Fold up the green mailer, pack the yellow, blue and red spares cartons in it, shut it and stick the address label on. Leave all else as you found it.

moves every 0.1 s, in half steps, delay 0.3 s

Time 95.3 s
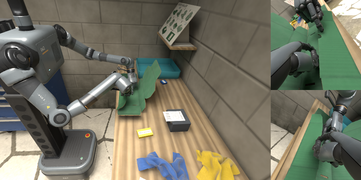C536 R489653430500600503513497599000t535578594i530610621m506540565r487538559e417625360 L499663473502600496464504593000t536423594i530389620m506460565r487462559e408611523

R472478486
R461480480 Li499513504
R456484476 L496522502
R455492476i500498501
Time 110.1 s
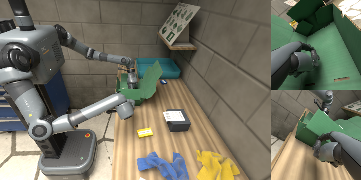C536 R496652402504596527515473595000t535578594i530612620m506540565r487538559e410621340 L499663473502600495465505593000t536423594i529390621m506460565r487462559e408611524

hold
R503504497i500503499
R504512470504500500500i500504499
R505524443506500499500 Li499511503
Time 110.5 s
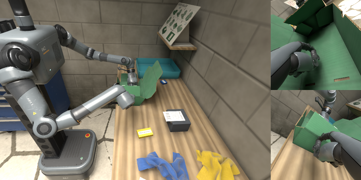C536 R496650407503598520515480597000t535578594i530610620m506540565r487538559e413621341 L499663473502600495465505593000t536423594i530390621m506460565r487462559e408611524

R506540434504500500500e482504488
R507542436
R508510429495500502500i500498501
R508466420488500503500i500497501
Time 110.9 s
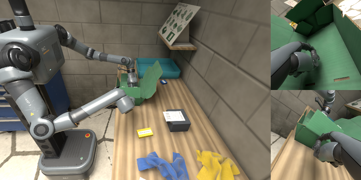C536 R496652401504597523515477596000t535578594i530613619m506540565r487538559e411621339 L499663473502600495465505593000t536423594i530390620m506460565r487462559e408611524

R507430438487500501500i500497501
R506408464490500502500
R505398482492500501500i500499500
R503404492495500502500 Li499511504
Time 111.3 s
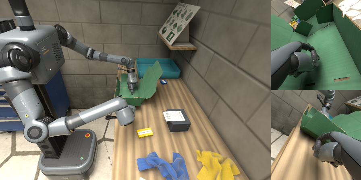C536 R497653385503598520515480597000t535578594i530612620m506540565r487538559e409619334 L499663473502600495465505593000t536423594i530390620m506460565r487462559e408611524

R503440497
R504482500 Li499512504
R504500500
hold
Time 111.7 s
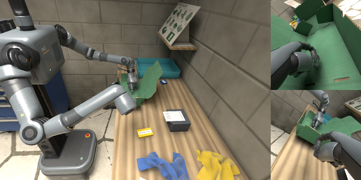C536 R497632379503599514516486598000t535578594i530610620m506540565r487538559e413612329 L499663473502600495465505593000t536423594i530390620m506460565r487462559e408611524

R501502502500502500500 L495520504
R493490510500514500500 L493494505511498504500
R484478523500526500500 L491464510510496507500
R479472542498532501500 L484434527507486506500
